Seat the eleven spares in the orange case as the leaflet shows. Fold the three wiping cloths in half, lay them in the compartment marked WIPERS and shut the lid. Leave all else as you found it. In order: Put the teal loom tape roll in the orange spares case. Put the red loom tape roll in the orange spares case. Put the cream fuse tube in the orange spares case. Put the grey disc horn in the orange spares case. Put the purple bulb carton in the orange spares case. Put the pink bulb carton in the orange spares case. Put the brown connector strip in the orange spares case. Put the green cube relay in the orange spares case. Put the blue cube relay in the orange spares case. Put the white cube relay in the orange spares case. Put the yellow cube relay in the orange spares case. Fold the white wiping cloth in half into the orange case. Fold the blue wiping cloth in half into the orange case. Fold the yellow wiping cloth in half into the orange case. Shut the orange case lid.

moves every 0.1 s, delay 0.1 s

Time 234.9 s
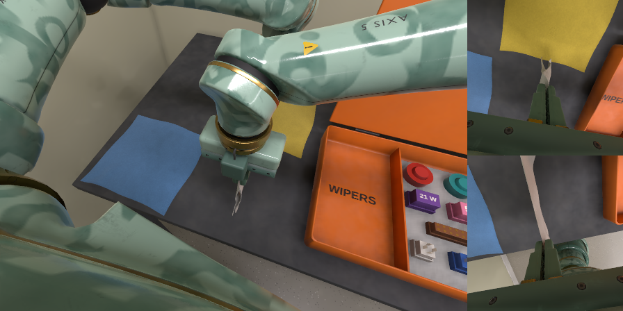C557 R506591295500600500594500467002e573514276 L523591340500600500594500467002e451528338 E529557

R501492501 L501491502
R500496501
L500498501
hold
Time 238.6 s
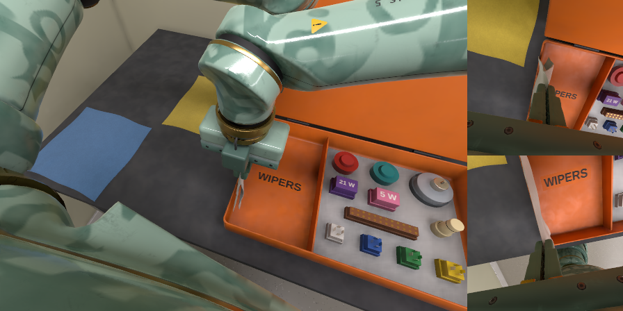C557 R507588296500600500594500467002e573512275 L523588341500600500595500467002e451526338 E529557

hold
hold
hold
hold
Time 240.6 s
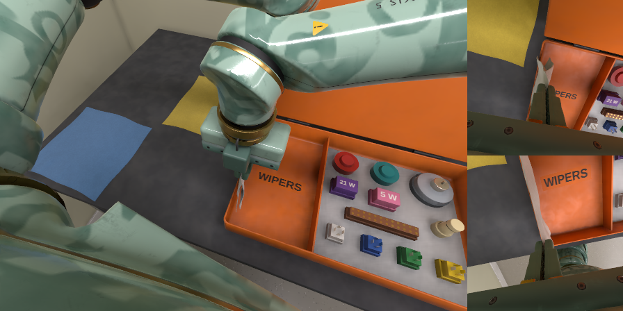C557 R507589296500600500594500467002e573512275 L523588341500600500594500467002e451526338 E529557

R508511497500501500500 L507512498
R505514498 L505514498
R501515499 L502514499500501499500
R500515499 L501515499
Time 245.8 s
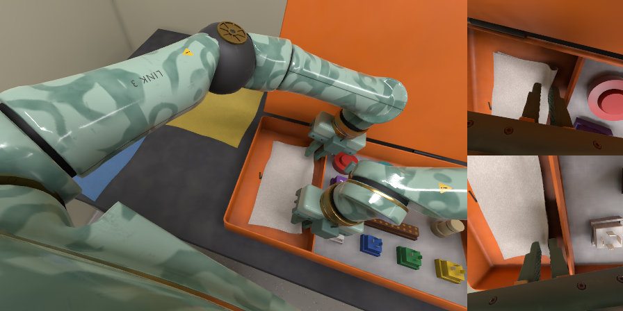C557 R539624285477597508592525468014e612536258 L555623330477597508591525468014e499548320 E529557

R501493499 L501493499
R502487499 L502487499
R503479498500500498500 L502479499500500498500
R502473498498500495500 L501473499499500495500
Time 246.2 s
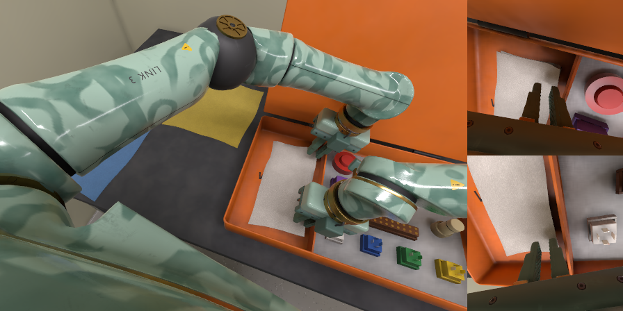C557 R540620284477597508592524468014e612534257 L556619329477597508592524468014e499546320 E529557

R497471501497500492500 L498470501497500492500
R491473502496500490500 L493472503496500490500
R484479505497500491500 L484479506497500492500
R477487509498500495504 L477487508498500495504
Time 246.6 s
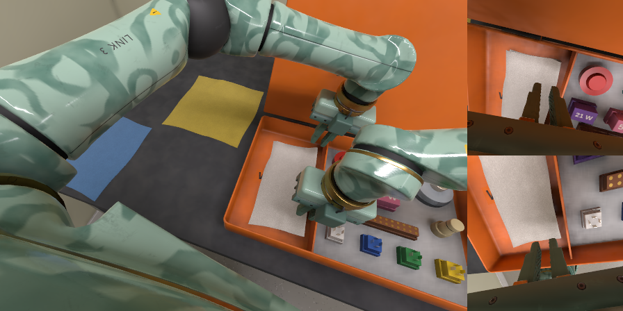C557 R538608285489599504594511467014e607523261 L554607330489599504594511467014e491538327 E529557

R473493510499500497500 L474493510498500497500
R472497511499500498508 L473497510498500498508
R472498511499500498500 L471498511499500498500
R472498511500500498509 L471498511499500498509
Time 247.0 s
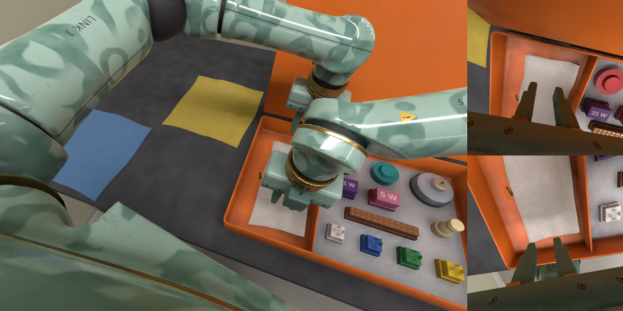C557 R526605290494600502594506467026e594520269 L542605335494600502594506467026e476536334 E529557

R472498511500500498500 L472498510499500498500
R472498510499500498508 L472498511499500498508
R472498510 L472498511
R473498510500500498509 L473498510499500499509
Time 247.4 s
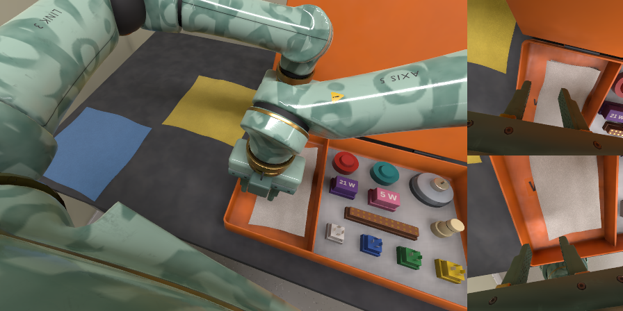C557 R514605294498600500594502467043e581520275 L530604340498600501594502466043e461535338 E529557

R479498508 L479498508
R485498506500500499500 L485499505500499499500
R492499503 L492499503
L498499501500500500500
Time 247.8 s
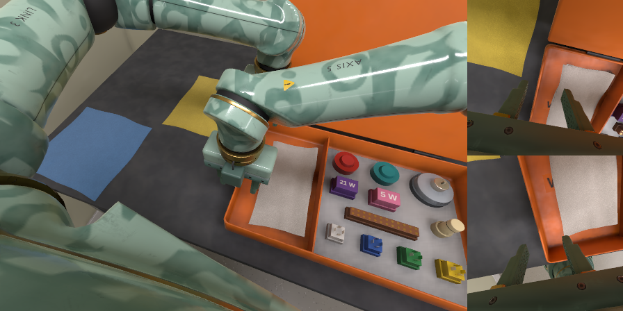C557 R505604298500600500594500467052e570521278 L521603343500600500594500467052e451535338 E529557

hold
hold
hold
B499502500
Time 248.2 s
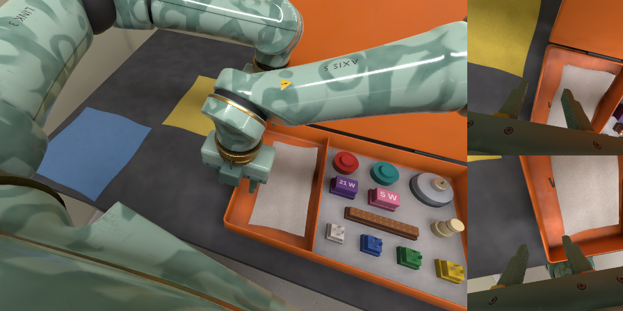C557 R505604298500600500594500467052e569521279 L521603343500600500594500467052e450535338 E529557

B497507500
B495512500
B494516500
B492520500
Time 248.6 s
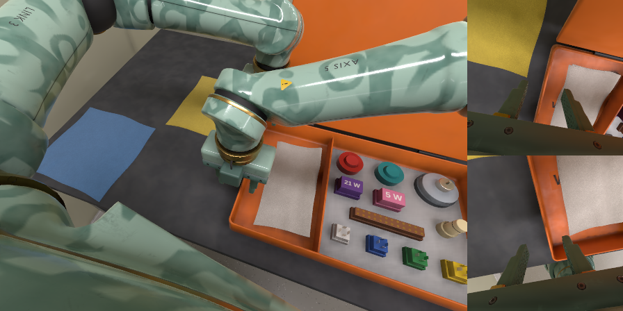C557 R505604298500600500594500467052e570521278 L521603343500600500594500467052e451535338 E529557

B490525500
B489529500
B487532500
B486535500
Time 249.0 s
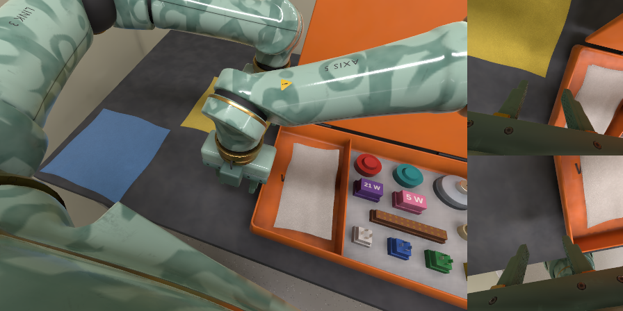C557 R505604298500600500594500467052e571521278 L521603343500600500594500467052e452535338 E529557

B485538500
B484541500
R499500500 B483543500
B482545500
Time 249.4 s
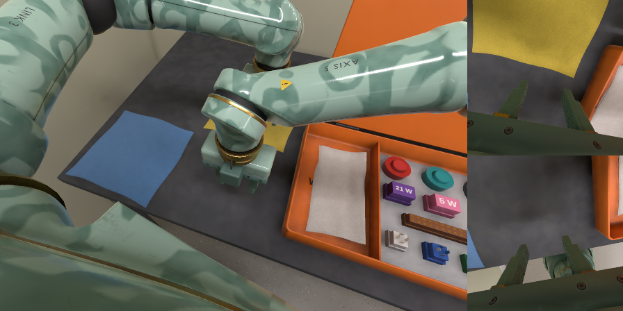C557 R505604298500600500594500467052e572521278 L521603343500600500594500467052e452535338 E529557

B481546500
B481547500
B482547500
B482546500
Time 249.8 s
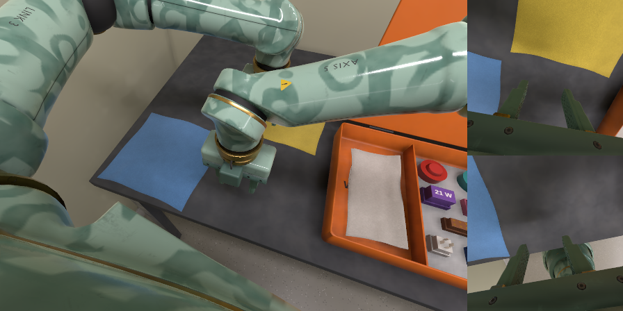C557 R505604298500600500594500467052e572521278 L521603343500600500594500467052e453535338 E529557

B482546500
B482545500
L499499499 B483543500
B484540500
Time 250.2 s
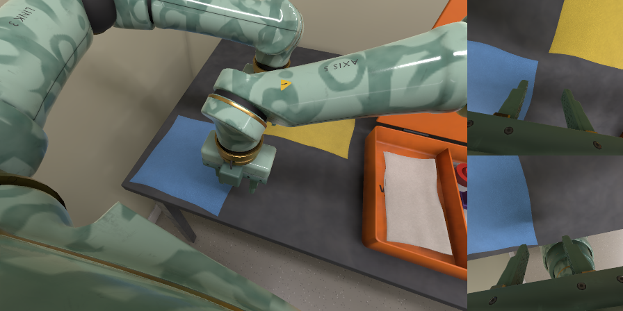C557 R505604298500600500594500467052e572521278 L521603343500600500594500467052e453535338 E529557

B485538500
B486535500
B487532500
B488529500
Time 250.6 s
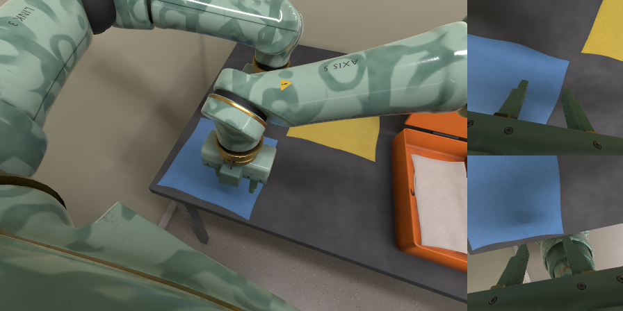C557 R505604298500600500594500467052e571521278 L521603343500600500594500467052e452535338 E529557

B490525500
B492520500
B494515500
B496511500
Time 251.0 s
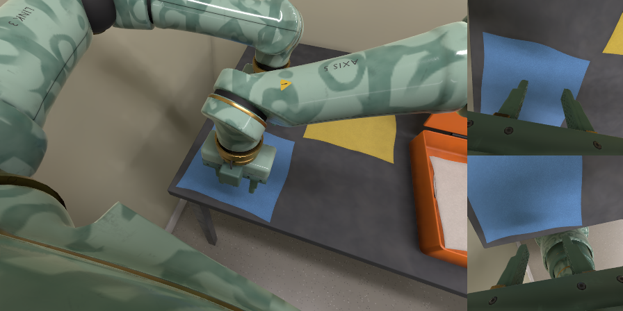C557 R505604298500600500594500467052e571521278 L521603343500600500594500467052e451535338 E529557

B497507500
hold
hold
hold
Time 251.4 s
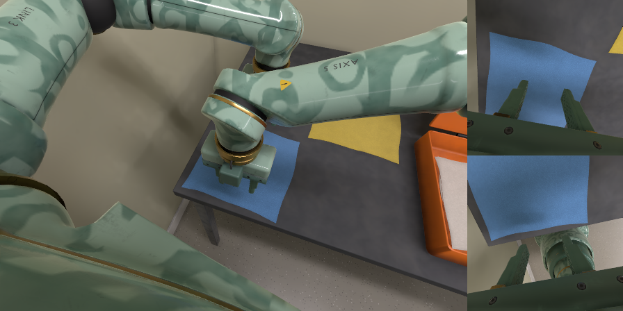C557 R505604298500600500594500467052e570521279 L521603343500600500594500467052e450535339 E529557

hold
hold
hold
hold
R499503501 L500503501
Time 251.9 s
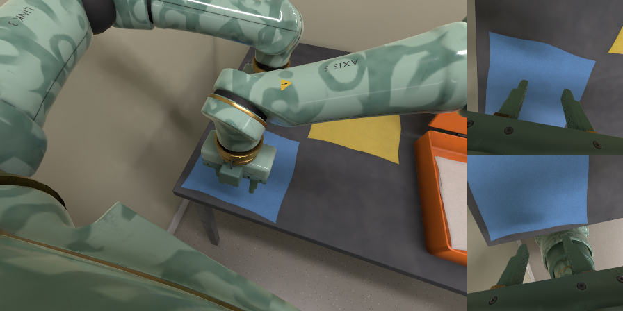C557 R505604298500600500594500467052e569521279 L521603343500600500594500467052e450535338 E529557

R498508502 L499508502500501500500
R498513504500501500500 L498513503
R498517506500502500500 L498517504500501500500
R497521507500502500500 L498522506500502500500
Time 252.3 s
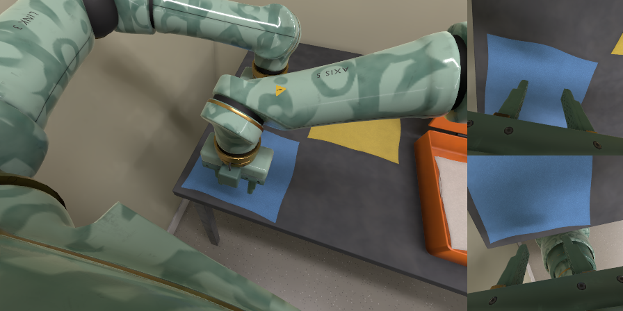C557 R505607299500600500594500466052e568524279 L521607344500600500594500466052e450538339 E529557

R495524508500502500500 L498525507
R495527509500502500500 L498526507500502499500
R496526508500502500500 L498526506
R498523505 L498523504501501500500
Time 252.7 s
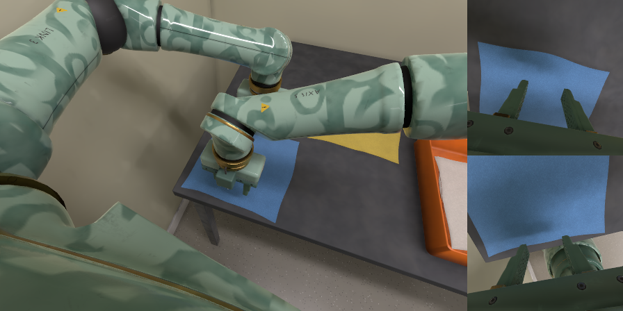C557 R503618303500600499593500464052e564532281 L520618347500600500593500463052e450545338 E529557

R499519502e497519501 L500519502
R500514500e501518500 L500514500
R500510500e502513499 L500510500
R500505500e500507500 L500505499
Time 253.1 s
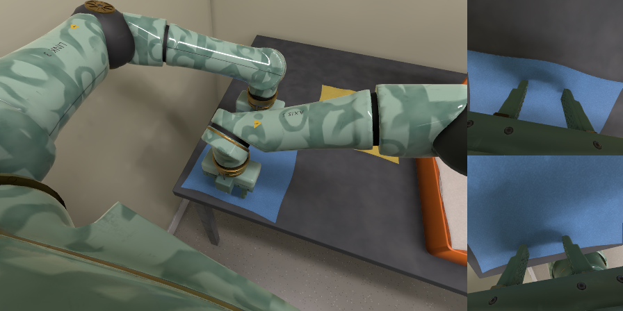C557 R502627304500600499593500462052e562540281 L519626349500600500593500463052e451550337 E529557

hold
hold
hold
hold
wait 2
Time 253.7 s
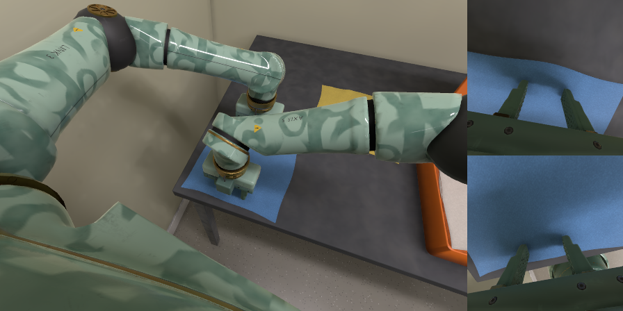C557 R502629304500600500593500463052e563541281 L520628349500600500593500463052e451551337 E529557

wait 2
R500500499
R500501499 L500501499
R500502500 L500502499
R499502500 L500503499
R499502499 L499503500
R500503499 L499502500
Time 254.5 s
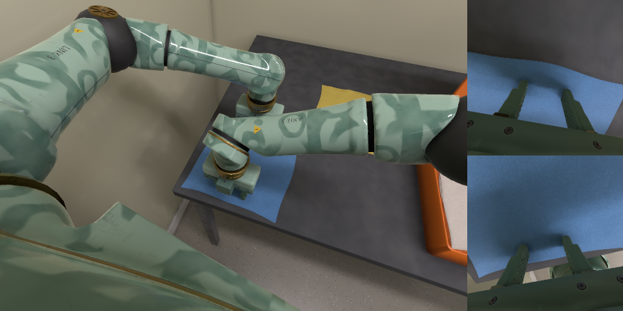C557 R502629304500600500593500463052e562542281 L520629348500600500593500463052e451551337 E529557

L499503500
R500503500
R500503500
hold
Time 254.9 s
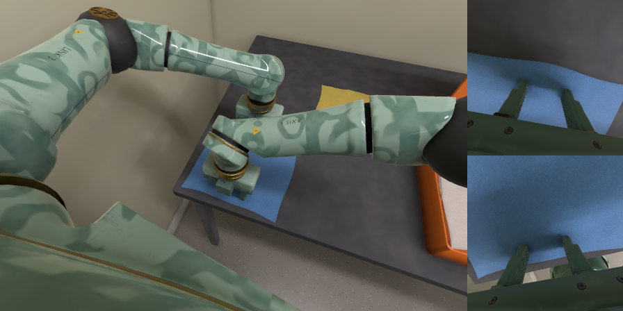C557 R502630304500600500593500463052e562542281 L520629349500600501593500463052e451552338 E529557

R500502500500500500493 L499503500500500500493
hold
hold
hold
R500502500501500500495 L500502499499500500495
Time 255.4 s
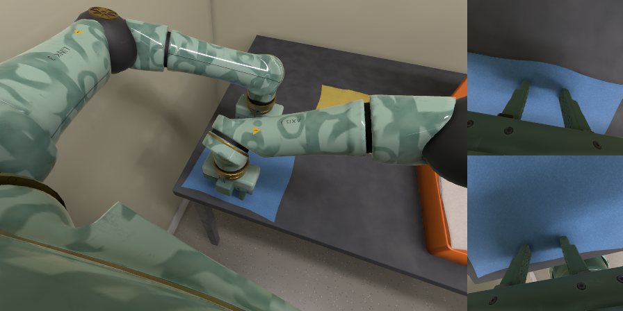C557 R502630304500600500593500463046e562542281 L520629349500600501593500463046e451552337 E529557

hold
R500502500500500500500
L500503499
R500502500500500500494 L500503499500500500494
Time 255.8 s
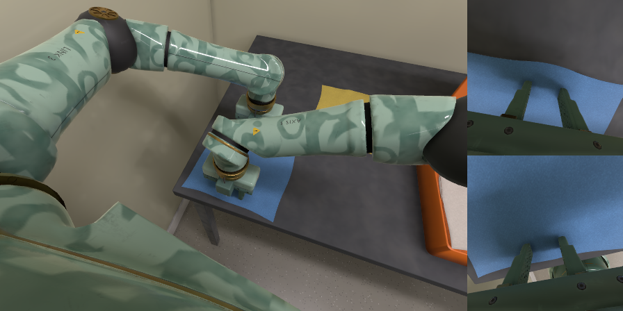C557 R502630304500600500593500463041e562542281 L520629349500600500593500463042e451552337 E529557

hold
hold
hold
R500502500500500500494 L500502500499500500494
hold
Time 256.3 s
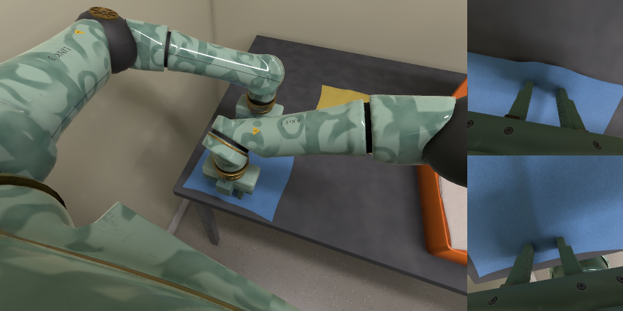C557 R502630304500600500593500463031e562542281 L520629349500600500593500463031e451552337 E529557

L500503499500500500500
hold
R501503500500500500494 L500502500500500500494
hold
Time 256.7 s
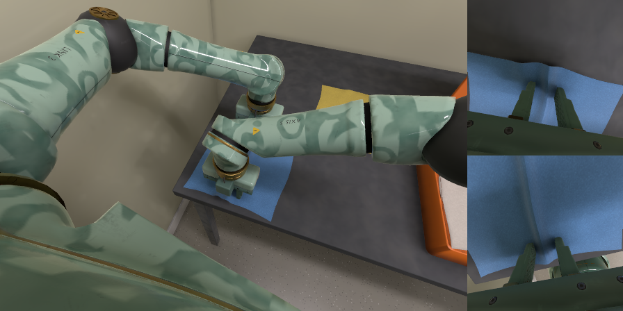C557 R502630304500600500593500463025e562542281 L520629349500600500593500463026e452552337 E529557

R501502500
L499503500
R500502500500500500495 L499503500500500500494
hold
R500503500 L500503499
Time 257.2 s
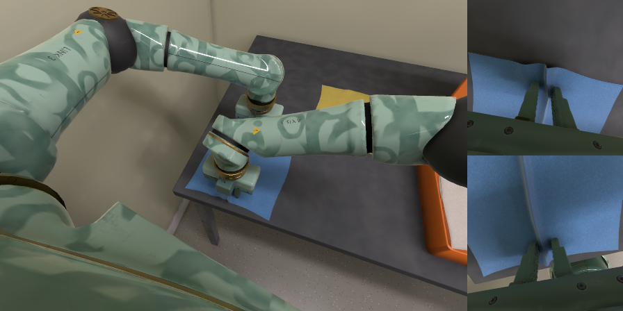C557 R502630304500600500593500463021e562542281 L519629349500600501593500462021e451552337 E529557

hold
R500502500500500500494 L500502499499500500494
hold
L500503500
L500503500500500500500
R500503500501500500494 L500503500500500500495
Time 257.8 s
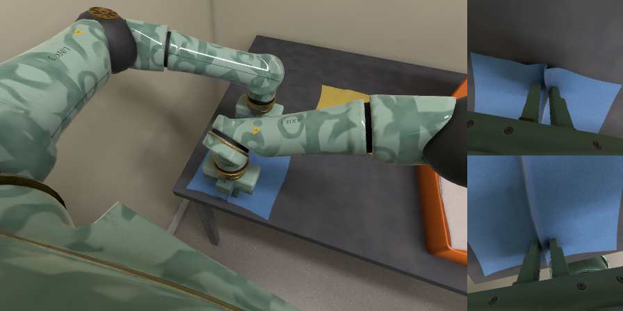C557 R502630304500600499593500463015e562542281 L520629349500600500593500462015e451552337 E529557

hold
R500502500
hold
R500502500500500500497 L500502499500500500496
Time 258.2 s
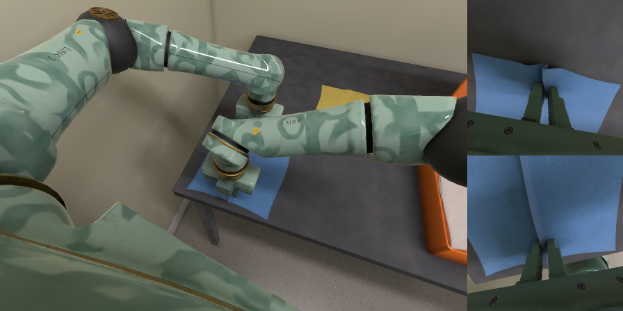C557 R502630304500600500593500463010e562542281 L520629349500600500593500462011e452552337 E529557

hold
R501503500500500500503 L499503500
hold
R501502500500500500495 L499503500500500500495
hold
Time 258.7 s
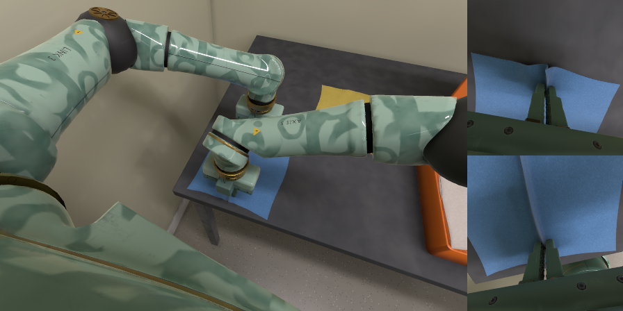C557 R502630304500600500593500463005e562542281 L520629349500600501593500462005e451552338 E529557

hold
R501503500
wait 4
R501499499 L499500500
R501495499 L499496499
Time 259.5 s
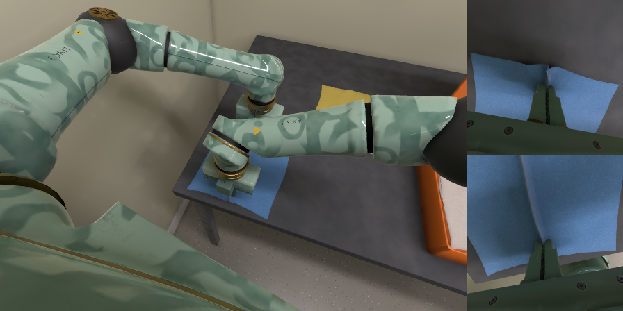C557 R502630304500600500593500463002e562542281 L520629349501600501593500462002e451552337 E529557

R501489499 L499489499499499501500
R501483498500499500500 L499483499
R501479497 L500479499500498500500
R501477497499499499500 L500477498
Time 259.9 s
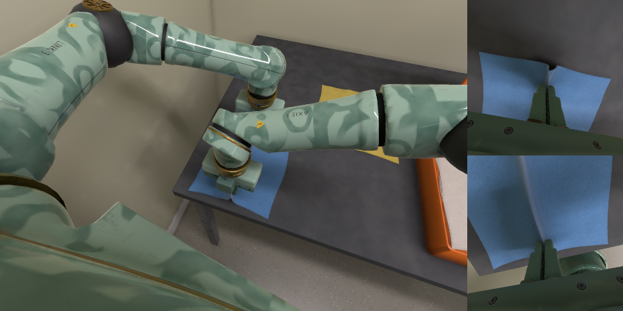C557 R502624304500600500593500464002e564539281 L519624348500600500593500464002e451549338 E529557

R501475497499498499500 L500475498500499500500
R502475497 L499475499500498501500
R502475497500499500500 L500475498
R501475497 L501475498499499500500
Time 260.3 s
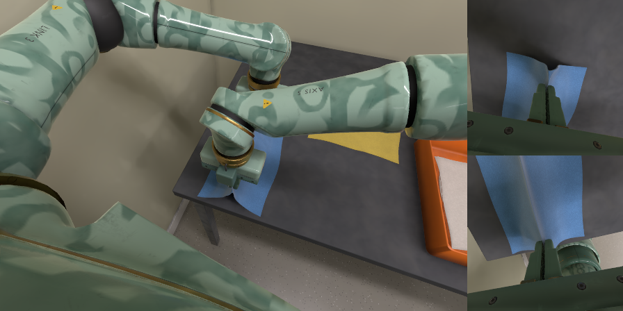C557 R503613303501600500594500466002e566531281 L519613348499600500594501466002e449543338 E529557

R501475497 L501475498
R501476497 L501475497
R501476496 L501476497
R500475496 L501476497
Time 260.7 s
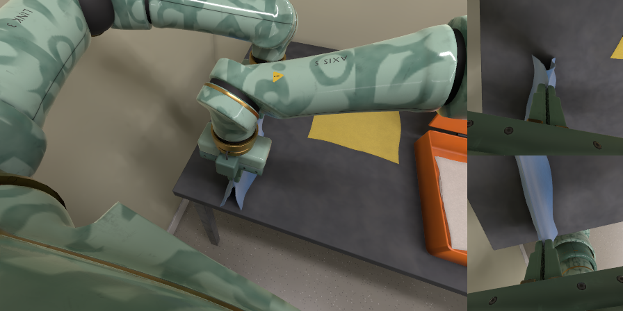C557 R504602302501600500594499466002e568524279 L520602347500600499594500467002e449536338 E529557

R500475496 L501475497
R500476497 L501475498
R501479497 L501479498
R501482497 L501483498
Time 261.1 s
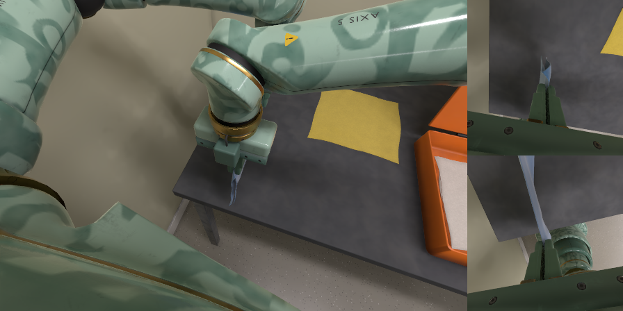C557 R504592301501600500594500466002e569517277 L520591346500600499594500467002e448530338 E529557

R500487497 L501487499
R500491498 L501491499
R500496499 L501495500
hold
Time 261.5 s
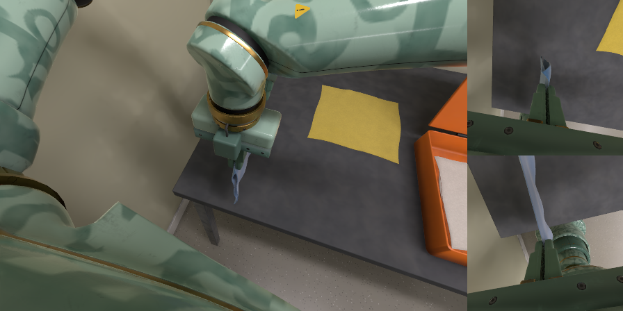C557 R504586300501600500594499466002e570513276 L520586345499600499594500467002e449526338 E529557

hold
hold
hold
hold
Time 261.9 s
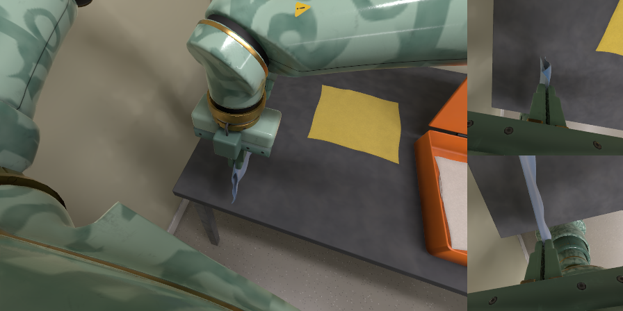C557 R504586300501600500594499466002e570513276 L520586345499600499594500467002e449526338 E529557

hold
hold
hold
hold
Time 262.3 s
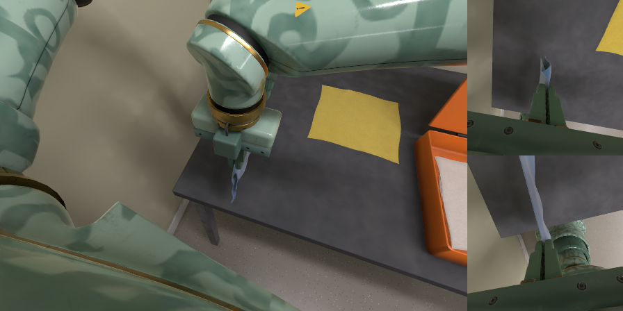C557 R504586300501600500594499466002e570513276 L520586345499600499594500467002e449526338 E529557

hold
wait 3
B501498500
B503493500
B505485500
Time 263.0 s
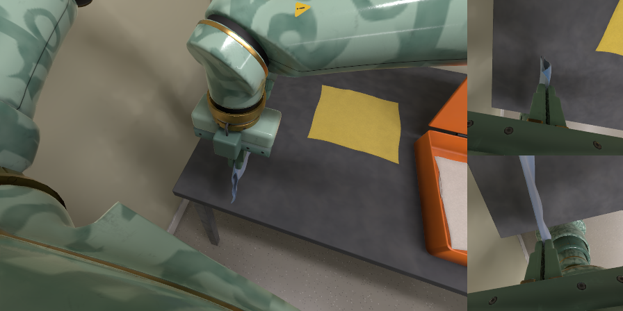C557 R504586300501600500594499466002e570513276 L520586345499600499594500467002e449526338 E529557

B508477500
R502499498 B511469500
L501500500 B514462500
B517455500
